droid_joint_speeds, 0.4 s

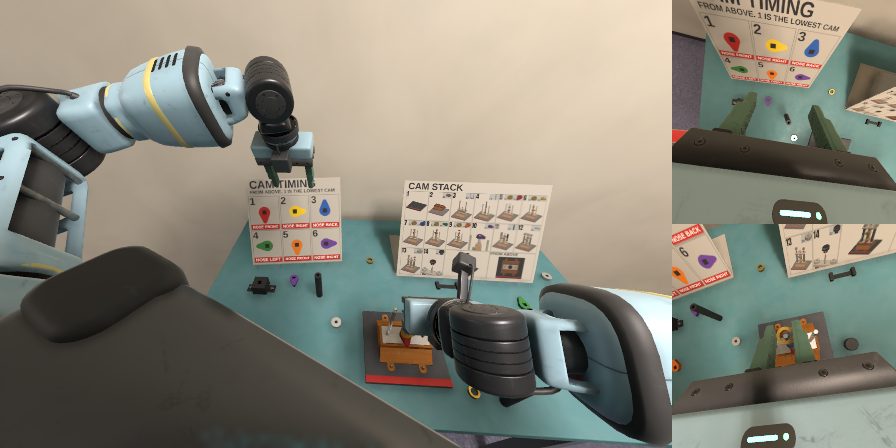R joints 103 22 -105 132 -139 77 95, 379 1 193, 60 28 -75, 42 -91 0, 21. L joints 128 61 -104 112 88 -91 -105, 456 340 335, 31 15 -94, 42 -91 0, 70. Torso joints 513. Base. Camera 93 39 597, 68 35 -65, 46 -89 0

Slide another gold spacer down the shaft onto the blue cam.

[-0.13, -0.03, -0.15, -0.06, -0.22, -0.04, 0.07, 0.85, 0.00, 0.00, 0.00, 0.00, 0.00, 0.00, 0.00, 0.36, 0.000, 0.000, 0.000, 0.000]
